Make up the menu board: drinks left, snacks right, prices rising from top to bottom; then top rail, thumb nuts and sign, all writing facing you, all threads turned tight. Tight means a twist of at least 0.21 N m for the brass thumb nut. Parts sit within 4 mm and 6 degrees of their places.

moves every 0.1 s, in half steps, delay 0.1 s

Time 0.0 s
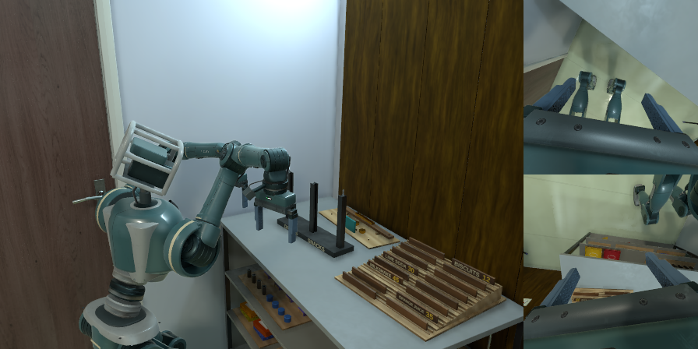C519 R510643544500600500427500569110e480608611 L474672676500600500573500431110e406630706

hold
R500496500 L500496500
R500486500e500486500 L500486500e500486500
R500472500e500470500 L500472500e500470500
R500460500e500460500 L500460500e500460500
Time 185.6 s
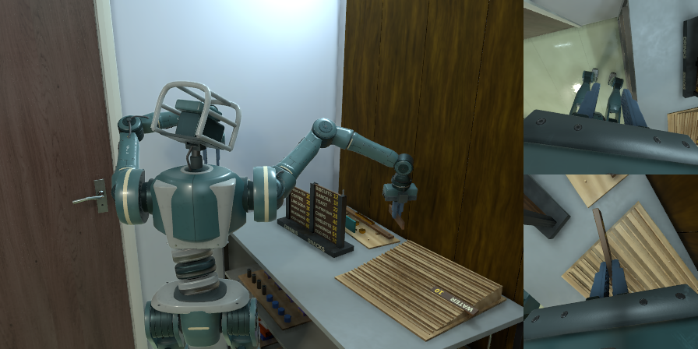C519 R624673646502598517600499496007e556597651 L452639694500600500600500502036e382595667

R435400542498574502500
R432410547498574502500
R428438566500574500500
R424466585500576500500
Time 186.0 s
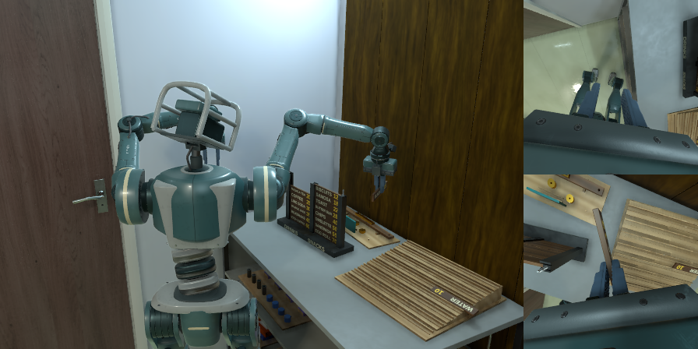C519 R609652656511598514582499442007e533590662 L452639694500600500600500501036e382595667

R424492595500576502500
R425506599500574502500
R426510599500572502500
R425510599500572502500
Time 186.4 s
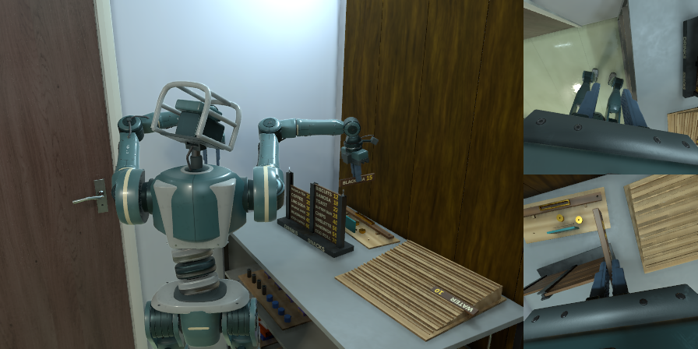C519 R592650677517598506538499407007e510600673 L452639694500600500600500501036e382595667

R425510599500572500500
R425510599500574500500
R425510599502572500500
R423508600502572500500
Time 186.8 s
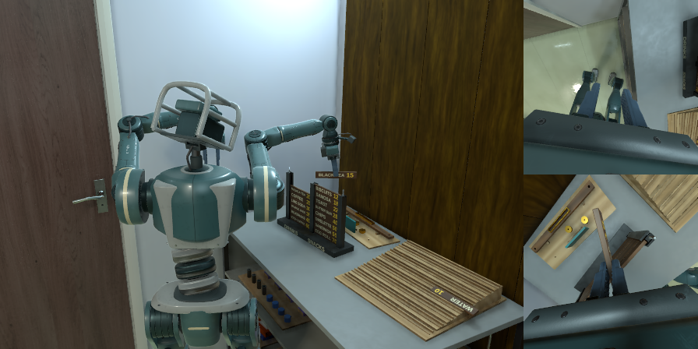C519 R575652700518598496483499401007e497612677 L452639694500600500600500501036e382595667

R421508602502574502500
R425508599502572502500
R428508595502570500500
R434512585502564500500
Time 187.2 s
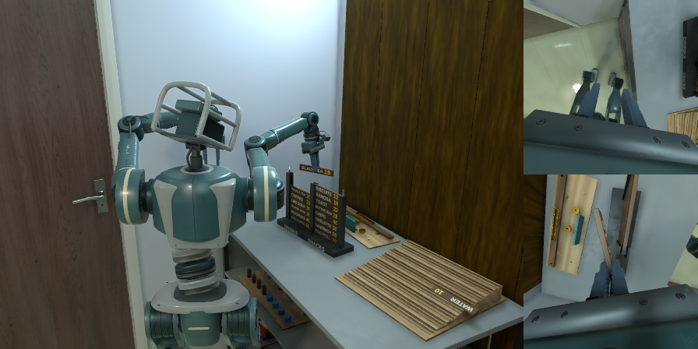C519 R558654722515598488434500424007e496618678 L452639694500600500600500501036e382595667

R455522558502544502500
R478528531502524502500
R493518514502510502500
hold
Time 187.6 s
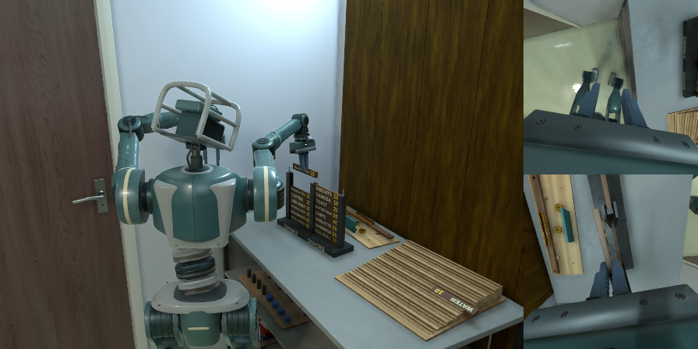C519 R549659734511598485416501446007e503620680 L452639694500600500600500501036e382595667

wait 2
R502500500
hold
R502500500
hold
R502500500
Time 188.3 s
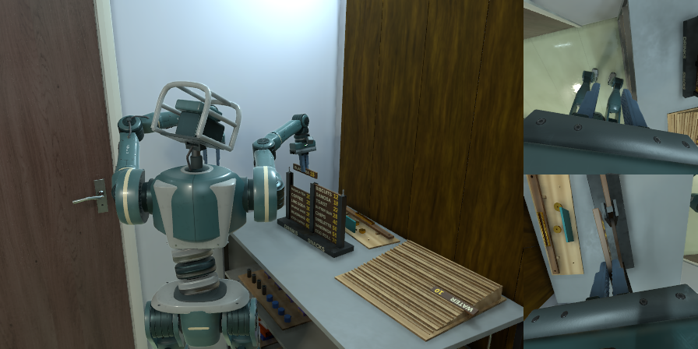C519 R550659734511598486416501446007e504621680 L452639694500600500600500501036e382595667

hold
hold
R491500496505500503500
R482500491509500506500
R478500492509500506500
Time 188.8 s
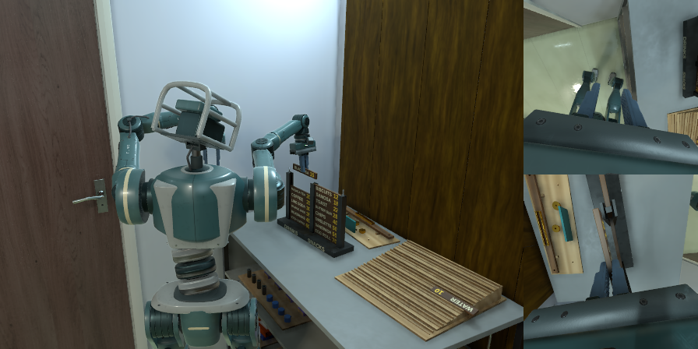C519 R548659733508599489416501446007e500620679 L452639694500600500600500501036e382595667

R482502493507500505500
R491512496
R497520496
R501516496
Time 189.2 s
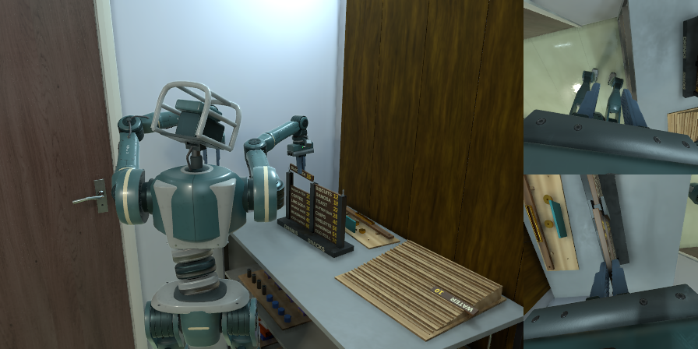C519 R546661732506600492416501446007e496621679 L452639694500600500600500501036e382595667

R503506495498500498500
R504510497491500494500
R502518500488500490500
R500530500
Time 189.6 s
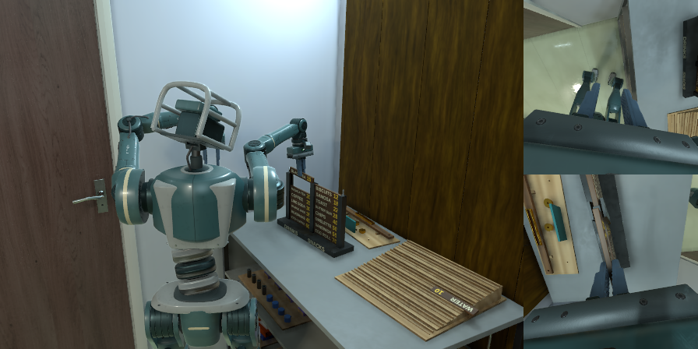C519 R546663731509599488416501446007e495623679 L452639694500600500600500501036e382595667

R500540500498500498500
R500544502
R500544502
R500532500
